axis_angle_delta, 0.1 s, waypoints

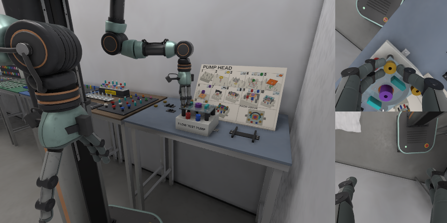R 182 -290 137, 0 0 -100, 0 100 0, 126, tips 0 -75 146, 12 74 147, -12 74 147. L 300 258 121, 0 0 -100, -39 92 0, 19, tips 0 18 144, 12 -17 146, -12 -18 146. Base. Camera 412 -512 374, -22 91 -35, 97 23 -2

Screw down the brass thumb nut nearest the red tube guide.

right position: 0.0 0.0 0.0
left position: 0.0 0.0 0.0; rotation: 0.00 0.00 1.00 25.1; gripper: 1.8; thumb: 0.0 -0.1 0.0; index: 0.0 0.1 0.0; middle: 0.0 0.1 0.0
base: 0.0 0.0 0.0
